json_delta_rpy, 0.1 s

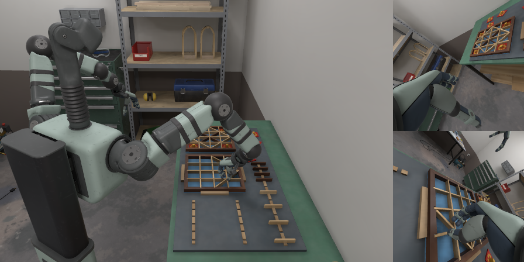R 458 -342 68, 5 -1 -100, 30 95 0, 15, tips 12 26 105, 20 53 105, 5 53 106, -8 35 53. L 482 184 253, 0 0 -100, -100 0 0, 81, tips 13 10 103, 18 -89 104, 3 -89 105, -11 -90 102. Base. Camera -457 -706 834, 76 43 -48, 49 -87 1

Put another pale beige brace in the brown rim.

{"right": {"position": {"x": 4.8, "y": -16.2, "z": 0.8}, "rotation": {"roll": 0.3, "pitch": 0.1, "yaw": -3.8}, "grip": 0.21}, "left": {"position": {"x": 0.0, "y": -0.5, "z": 0.1}}}
